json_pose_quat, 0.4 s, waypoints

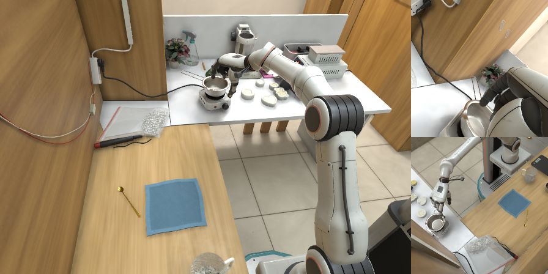R 163 -811 186, 13 -25 -96, 47 -84 28, 70, tips 21 2 176, 21 125 178, 9 62 105, -14 57 94, -30 56 85. Camera 433 153 809, -16 -70 -69, -98 17 5
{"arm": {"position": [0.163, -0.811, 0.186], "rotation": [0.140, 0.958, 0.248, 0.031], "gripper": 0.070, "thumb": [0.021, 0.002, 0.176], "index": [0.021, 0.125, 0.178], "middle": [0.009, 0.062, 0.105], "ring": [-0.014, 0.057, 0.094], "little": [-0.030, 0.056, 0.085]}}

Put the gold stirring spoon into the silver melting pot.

{"arm": {"position": [0.228, -0.737, 0.180], "rotation": [0.114, 0.913, 0.391, 0.025], "gripper": 0.044, "thumb": [0.021, 0.020, 0.177], "index": [0.021, 0.104, 0.162], "little": [-0.030, 0.055, 0.085]}}
